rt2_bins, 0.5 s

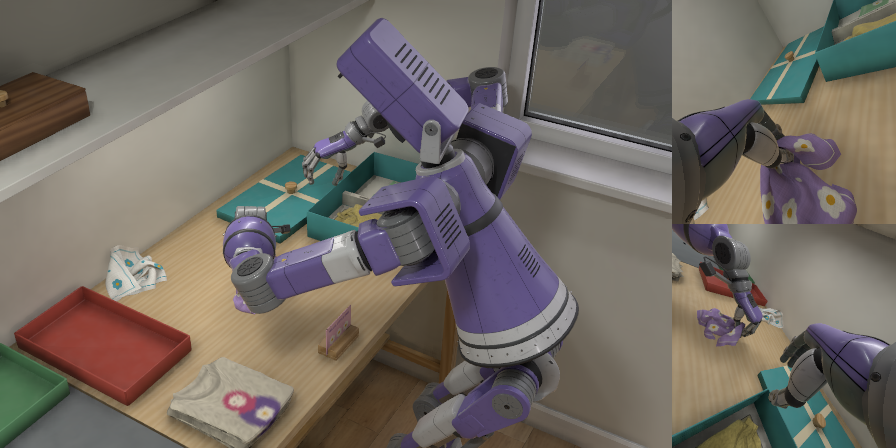R 490 -224 192, 16 13 -98, 76 62 21, 48, tips 15 15 124, 21 78 125, 4 78 126, -12 79 121. L 560 -7 52, 2 -4 -100, -63 78 -4, 0, tips 15 -39 125, 22 -49 125, 8 -49 126, -13 -47 122. Base. Camera -444 1368 1281, 41 -73 -55, -87 -49 0

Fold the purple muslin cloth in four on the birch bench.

0 128 128 128 128 128 128 127 128 128 128 128 128 128 128 128 128 128 128 128 147 118 110 131 129 129 255 128 128 128 128 128 128 128 128 128 128 128 128 128 128 128
